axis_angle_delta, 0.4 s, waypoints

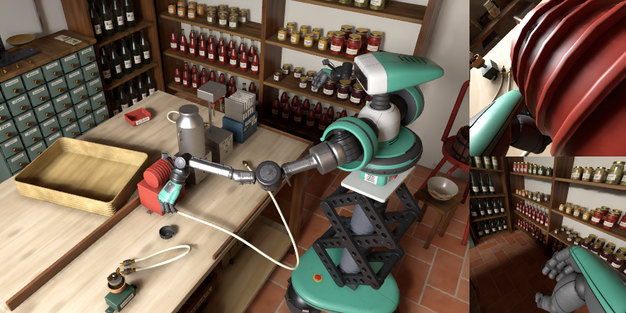R 505 -295 229, 48 25 -84, 63 -77 13, 31, tips 15 24 124, 21 70 126, 4 70 125, -12 70 122, -27 73 109. L 521 670 49, 6 -17 -98, -1 -99 17, 12, tips 16 -32 125, 21 -61 127, 4 -57 126, -12 -50 121, -28 -51 109. Base. Camera -452 1322 1192, 54 -57 -61, -73 -68 0

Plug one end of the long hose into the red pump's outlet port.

right position: 0.4 0.1 -0.2; rotation: 0.02 0.97 0.25 0.4; gripper: 3.1; thumb: 0.0 -0.1 0.0; index: 0.0 0.0 0.0; middle: 0.0 0.0 0.0; little: 0.0 0.1 0.0
left position: -0.2 -0.3 -0.1; rotation: 0.02 -0.86 -0.51 1.4; gripper: 0.0; thumb: 0.6 -4.9 -2.8; index: -0.2 3.0 -1.5; middle: 0.1 1.6 -0.8; ring: 0.0 0.3 -0.1; little: 0.0 -0.1 0.0
base: 0.1 0.0 -0.2
